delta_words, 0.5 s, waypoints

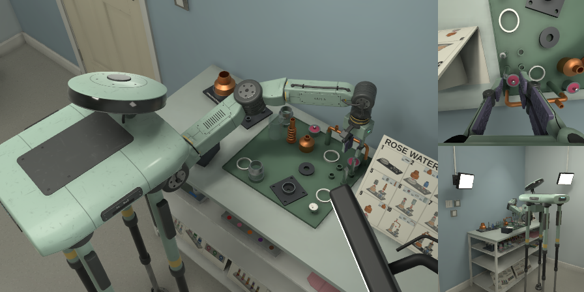R 374 1296 1114, -1 100 0, -67 0 74, 31. Base. Camera 1442, -5 75 66, 100 7 0

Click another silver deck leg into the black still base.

R right 11 down 1 near 9 tipaway 0 B500500500
